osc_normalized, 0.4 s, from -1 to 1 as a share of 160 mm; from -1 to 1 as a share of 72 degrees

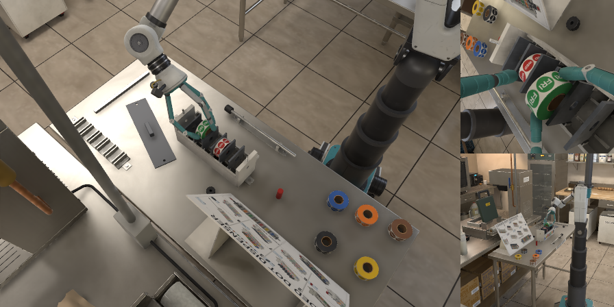R 392 -458 131, 15 74 -66, -13 -65 -75, 58, tips 0 -34 199, 32 17 200, -32 17 200. Base. Camera 855 -137 998, -43 -22 -88, -48 87 1

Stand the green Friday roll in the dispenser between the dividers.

[-0.001, 0.001, -0.165, 0.000, 0.000, 0.000, 0.51, 0.000, 0.000, 0.000, -0.019, -0.006, -0.006, 0.013, -0.001, -0.003, 0.000, 0.000, 0.000]
